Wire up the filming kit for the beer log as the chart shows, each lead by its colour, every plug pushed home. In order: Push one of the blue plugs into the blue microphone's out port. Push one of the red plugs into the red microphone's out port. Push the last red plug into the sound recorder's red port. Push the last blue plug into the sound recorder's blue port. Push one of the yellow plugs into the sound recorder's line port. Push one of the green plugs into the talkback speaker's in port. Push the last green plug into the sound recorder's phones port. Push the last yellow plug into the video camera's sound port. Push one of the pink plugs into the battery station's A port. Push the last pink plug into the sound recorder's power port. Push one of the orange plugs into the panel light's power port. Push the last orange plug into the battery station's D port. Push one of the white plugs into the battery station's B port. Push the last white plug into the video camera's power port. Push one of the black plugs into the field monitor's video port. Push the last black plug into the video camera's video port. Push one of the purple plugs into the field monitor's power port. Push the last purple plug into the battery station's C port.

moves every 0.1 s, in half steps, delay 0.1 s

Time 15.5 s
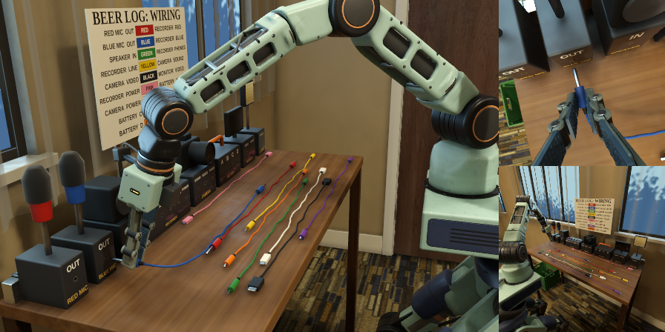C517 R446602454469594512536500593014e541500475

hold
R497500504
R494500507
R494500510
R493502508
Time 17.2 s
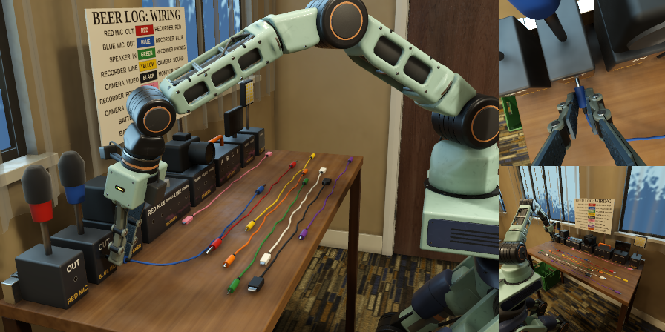C517 R439602458470595512536500593014e537505477

R486502507
R481502507
R477502509
R476500509
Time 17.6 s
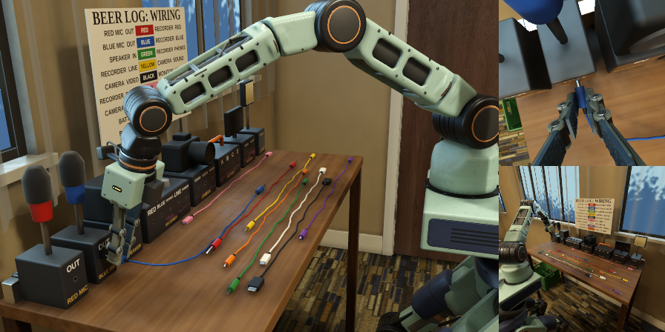C517 R438602458471595512537499593014e536507477

R476500509
R478500510
R480500509
R476500509
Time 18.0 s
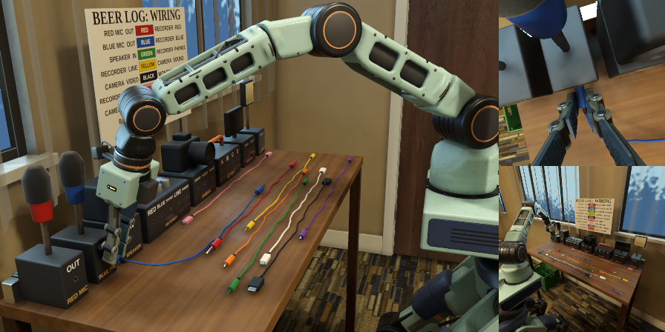C517 R436602459471595512536500593014e535509478

R472500511
R498504501500500500500
R498502501500500504500
hold
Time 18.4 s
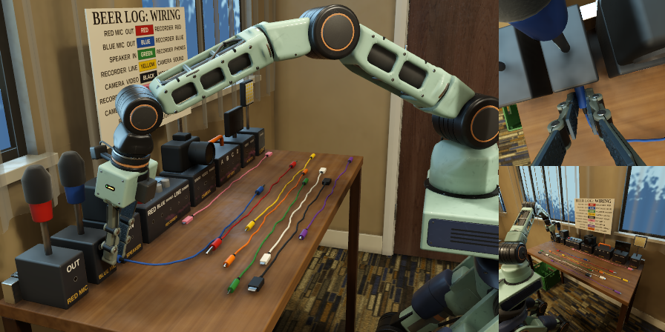C517 R436602459472595511536500593014e534510478

R496500502501500502500
hold
hold
R500500500500500500500
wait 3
R500500500500500500511
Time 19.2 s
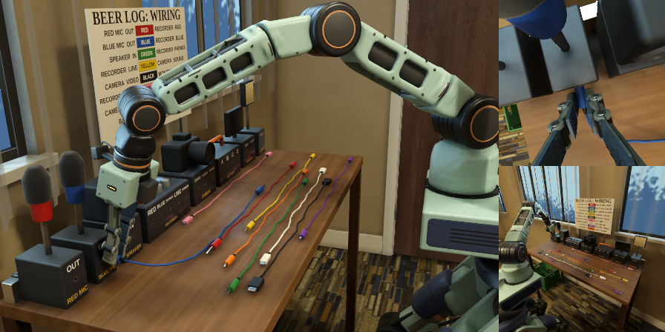C517 R436602459471595511536500593014e535508478

hold
hold
hold
hold
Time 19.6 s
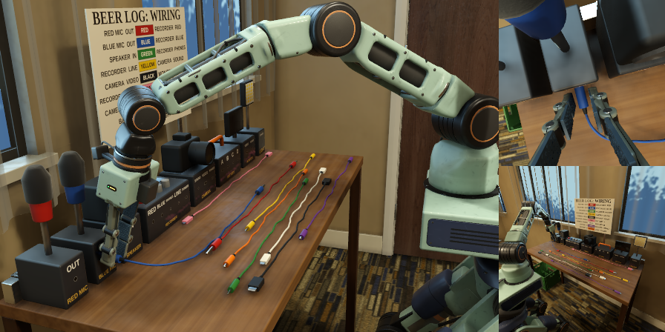C517 R436602459471595511536500593025e535508478

hold
R505490497501498502500
R512478497502494504500
R526466499500486504500
R538460506499476503500
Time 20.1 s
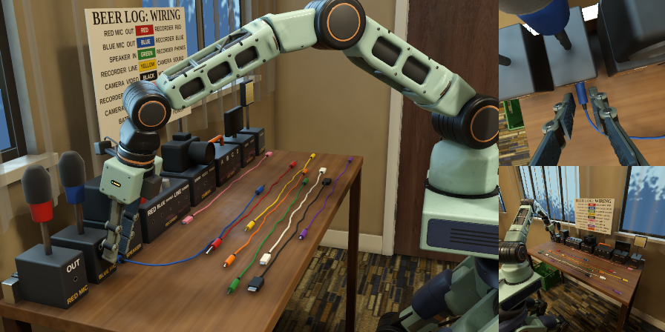C517 R438599458469594511533500595025e537506478

R550460516500464500500
R555468527500456500500
R557478541500448500500
R560486551500442500500
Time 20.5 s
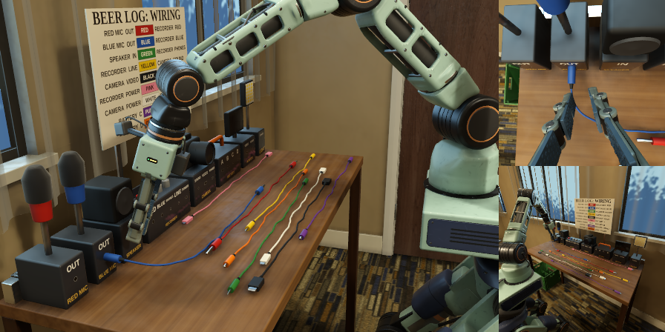C517 R449591463466594501504500600025e546491487

R559492554499442498500
R559498554499442498500
R560504556497440499500
R561510558497440499500
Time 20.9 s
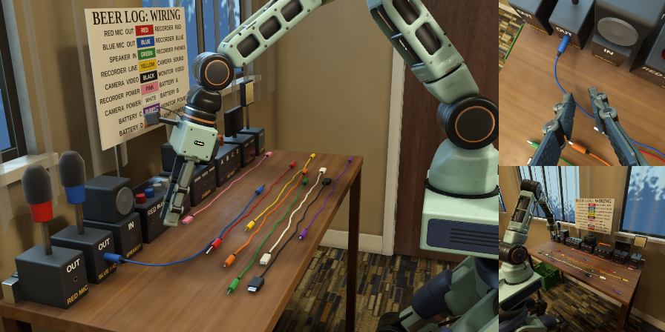C517 R463590475468594487460500592025e556482505

R561516559498440501500
R561520553498442501500
R555520549497448499500
R547518542499458498500
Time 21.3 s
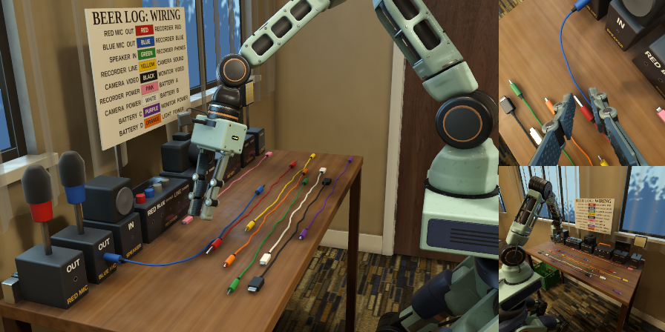C517 R476594487476593473424500565025e563481524

R533512531499470498500
R518506516500482500500
R508504507500492500500
hold
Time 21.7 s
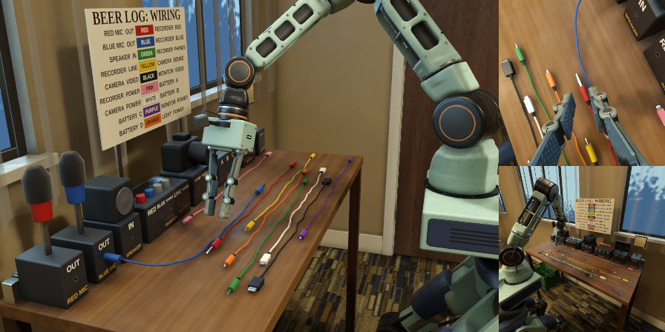C517 R483596492482593469413500549025e566484534

hold
hold
R497514499500494500496
R494530496502486499500
R492548493502482499500
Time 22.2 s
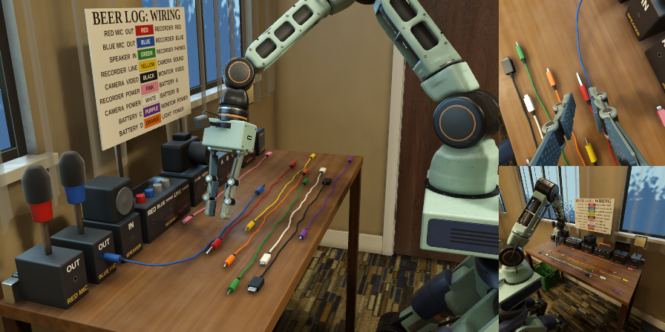C517 R482597492483593468412500547024e565485535

R493558490502480499500
R495552494500486500500
R498536496
R500516500
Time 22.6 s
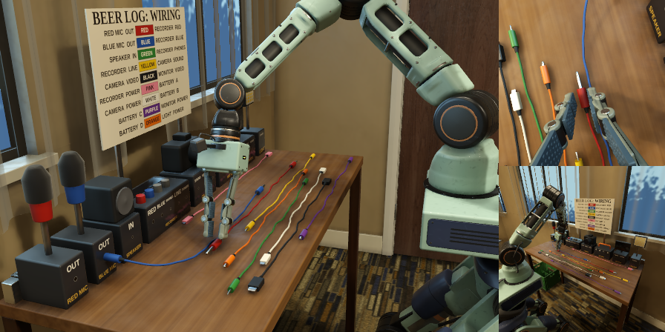C517 R481608491488594467406501535021e556493538

hold
hold
R500500500502500499479
hold
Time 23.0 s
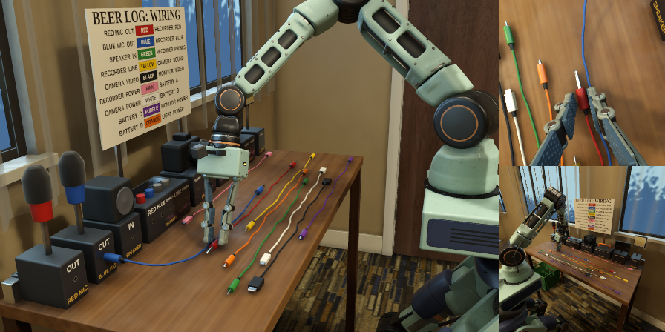C517 R481610491488594467406500535021e555494538

R500500500500500500500
hold
hold
hold
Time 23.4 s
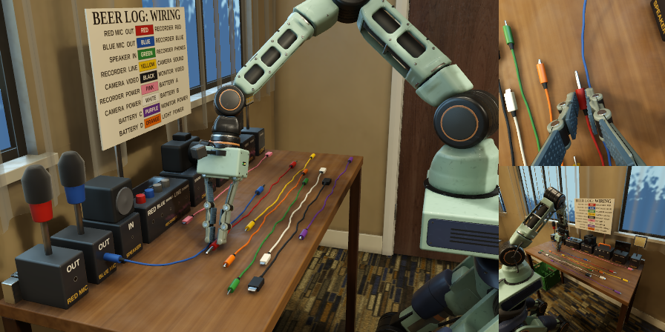C517 R481610491488594467406500535014e555493538

hold
hold
R498490501500504500500
R496478500500512500500
R490464498497520499500
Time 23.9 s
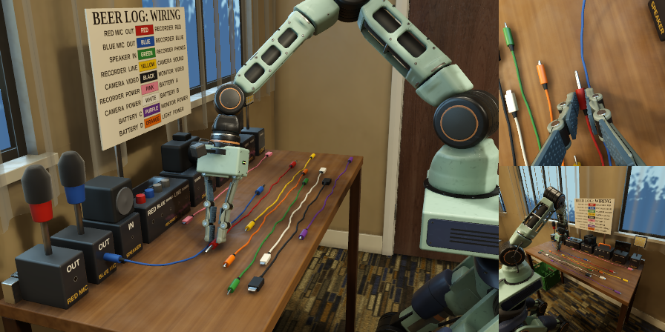C517 R480609491487594468407500537014e556493537

R485456496497528499500
R477450489497540499500
R472450478497550499500
R467462467499554498500
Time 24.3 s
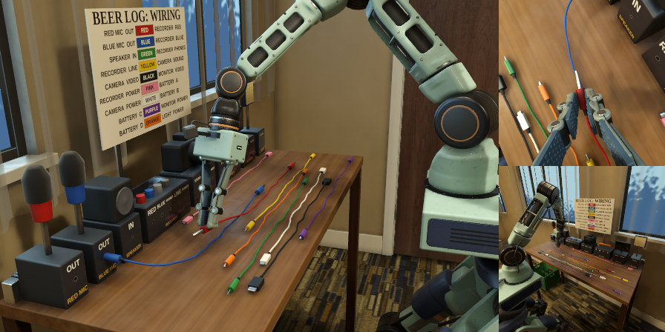C517 R476599489480593470420502560014e560487532

R465474459499556498500
R463482451497558499500
R462486447497560499500
R459494437499558498500
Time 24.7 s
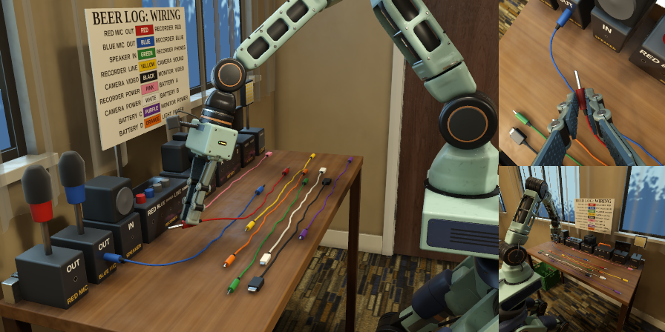C517 R469594480470593479453504588014e560481516

R458498429499552498500
R454502418498550501500
R452506408498548501500
R449512398500544500500
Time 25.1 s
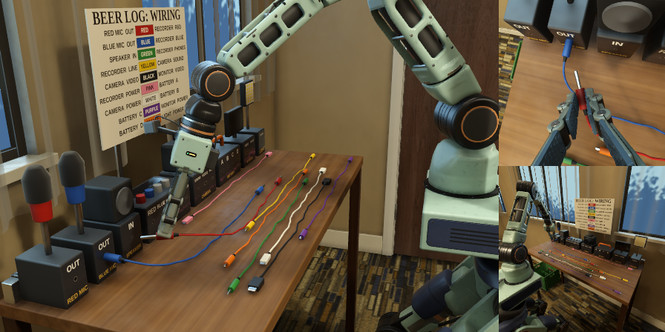C517 R459593463465593491491506599014e555483496

R448516396498542501500
R446518406498538501500e458566420
R444520420498534501500e457574432
R448522443498528501500
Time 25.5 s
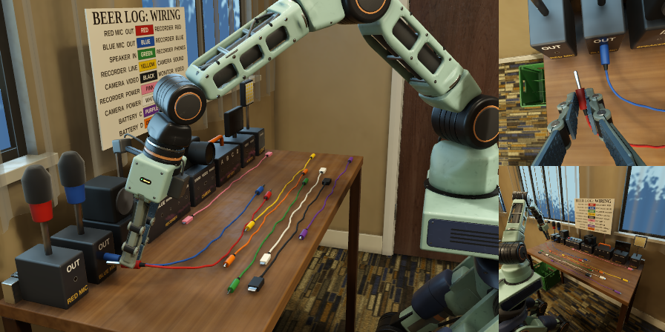C517 R447596442465594502522507597014e546495476

R460518462498520501500
R472514482499512503500
R480510496499508503500
R491506500498504501500
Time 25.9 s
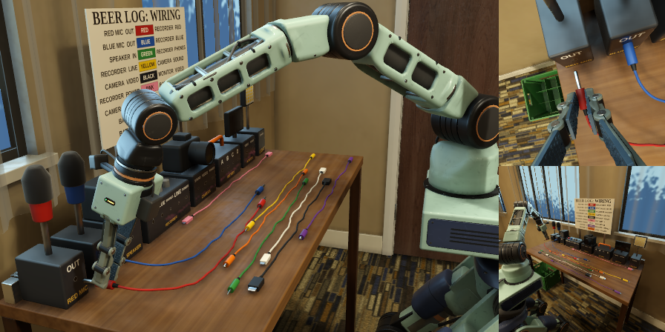C517 R439600435465593506535507593014e539508466

hold
hold
R501500502
R499500503
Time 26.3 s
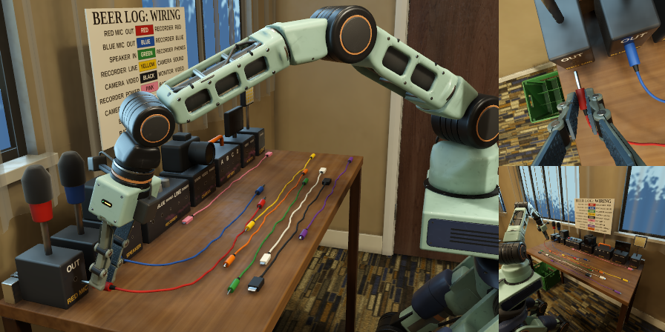C517 R438600435465593506537508593014e538510466

R495500504
R494502507
R493502508
R493500508
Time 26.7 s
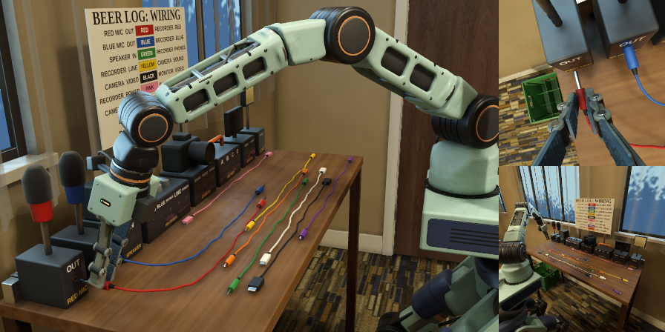C517 R437600436465593506537508593014e538510467

R492500506
R491500504
R490500502
R488500503
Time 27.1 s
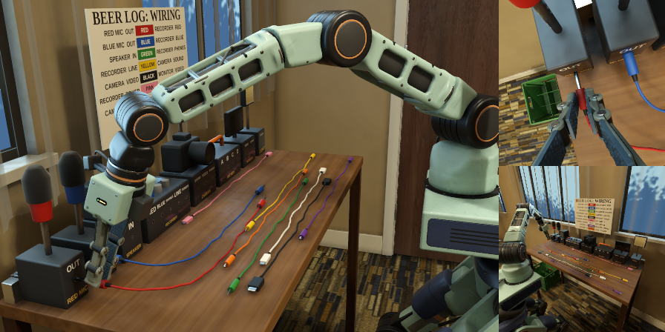C517 R435600437465594506536508593014e537511467

R489500505
R491500504
R489500505
R489500505
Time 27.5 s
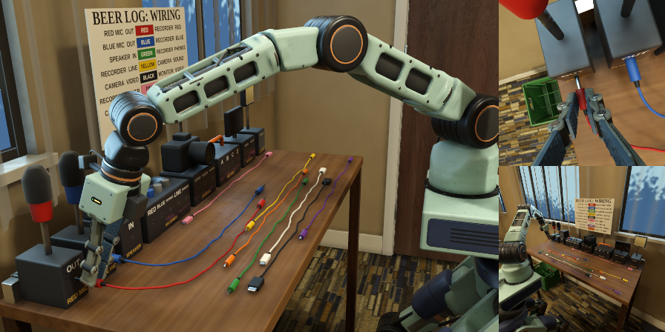C517 R433600438465594506536508593014e535513468

R489500505
R486500507
R483500506
R486500507
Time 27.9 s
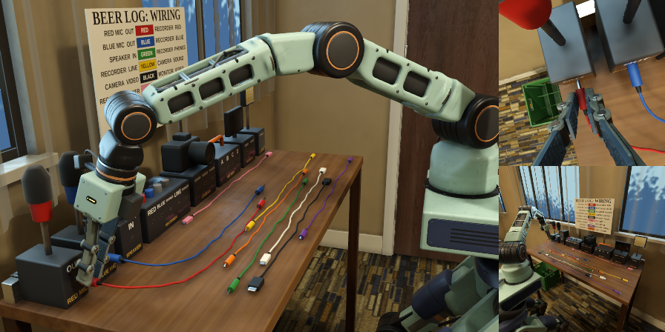C517 R431600439466594506536508593014e534516468

R486500507
R482500509
R478500510
R475500512
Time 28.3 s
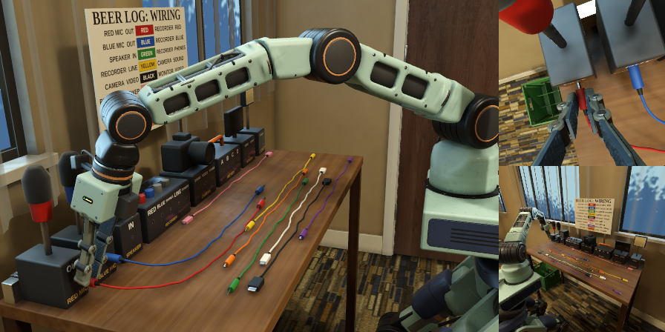C517 R430600439467594505537508593014e533518468

R473500513
R475500512
R477500511
R477500511
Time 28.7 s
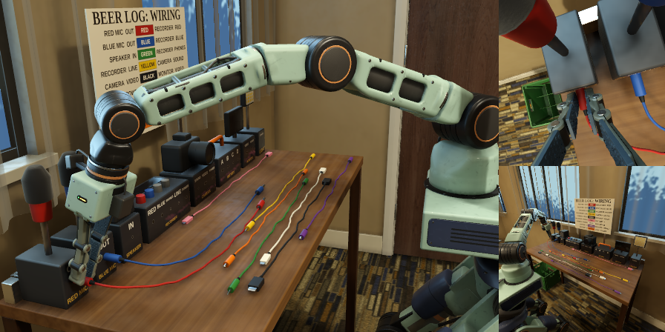C517 R428600440467594505536508593014e531522469

R472500511
R468500513
R500504500500500500500
hold
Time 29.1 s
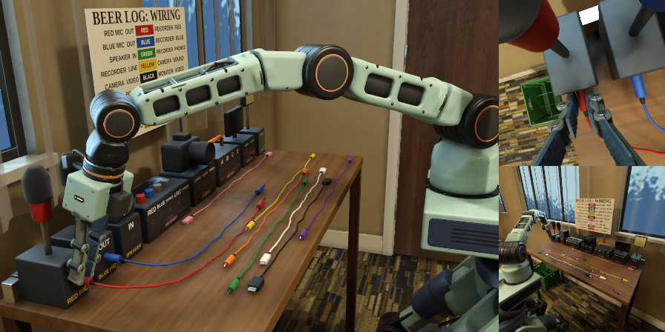C517 R427600440469595505536507593014e530525469

hold
hold
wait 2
R500502500500500500511
hold
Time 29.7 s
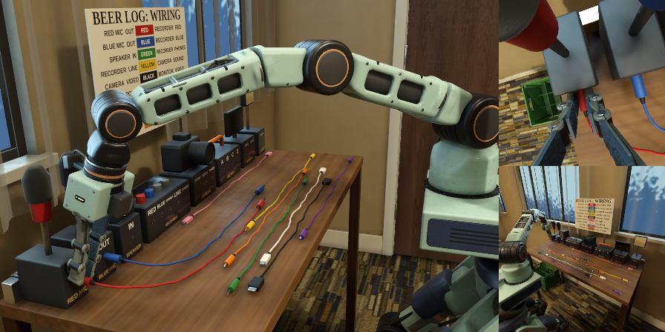C517 R427600440468595505536508593014e530523469

hold
hold
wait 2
R500500500
hold
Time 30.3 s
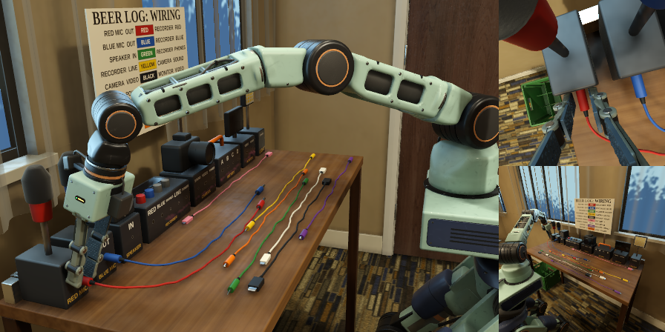C517 R427601440468595505536508593025e530523469

R504492498500502500500
R512482497500506500500
R528470502502510499500
R540462514502516499500
R553460537502524499500
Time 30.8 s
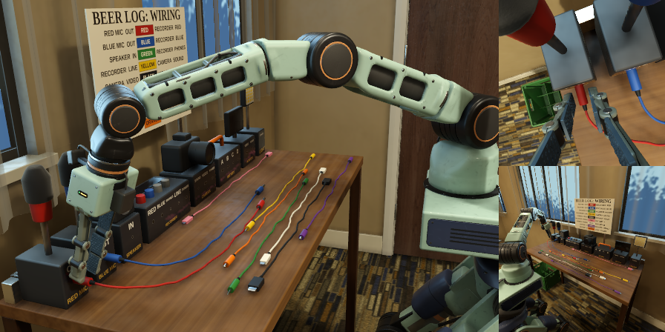C517 R430597440468595506540507591025e533518468

R566466559502532499500
R571476579504534498500
R571488593503536496500
R570494600503536496500
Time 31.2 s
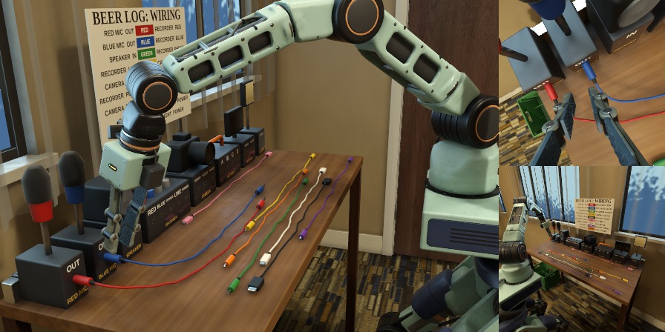C517 R444590452470594514559506581025e543500471

R571494603503538496500
R571494603504538498500
R573496607504538498500
R573498607503538496500
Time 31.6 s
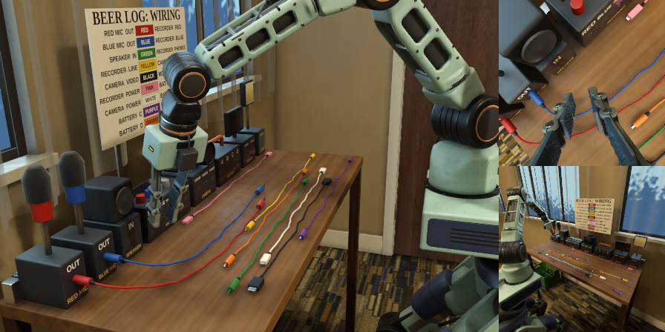C517 R460589474476594523579505561025e554487476

R572504605503538496500
R571510603505536496500
R571512603503534496500
R570514600503534496500
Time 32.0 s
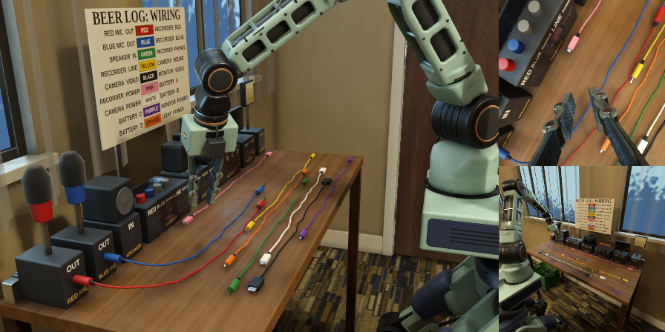C517 R476590497485594530593503537025e562480481

R569514598502534495500
R569516598502534495500
R571516603501534497500
R564514592502530499500
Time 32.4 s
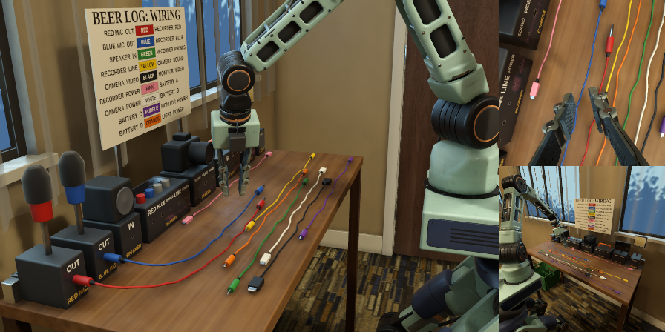C517 R492593519495594533599501512025e565477487

R554510576504526498500
R539508554503518496500
R524506533501512497500
R512502516
